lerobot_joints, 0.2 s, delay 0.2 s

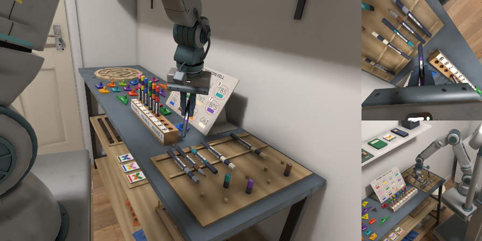R joints -27 22 9 117 2 31 -25, 441 282 130, 10 16 -98, -85 52 0, 12. Torso joints 518. Base. Camera 202 -280 391, 33 84 -43, 94 -33 7
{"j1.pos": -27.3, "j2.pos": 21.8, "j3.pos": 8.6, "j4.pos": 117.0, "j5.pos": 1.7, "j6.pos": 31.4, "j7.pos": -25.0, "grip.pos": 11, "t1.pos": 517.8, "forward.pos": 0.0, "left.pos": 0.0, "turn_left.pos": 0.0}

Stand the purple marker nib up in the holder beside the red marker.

{"j1.pos": -27.7, "j2.pos": 16.8, "j3.pos": 13.2, "j4.pos": 125.4, "j5.pos": 9.1, "j6.pos": 12.1, "j7.pos": -21.6, "grip.pos": 0, "t1.pos": 517.8, "forward.pos": -0.1, "left.pos": 0.1, "turn_left.pos": 0.0}
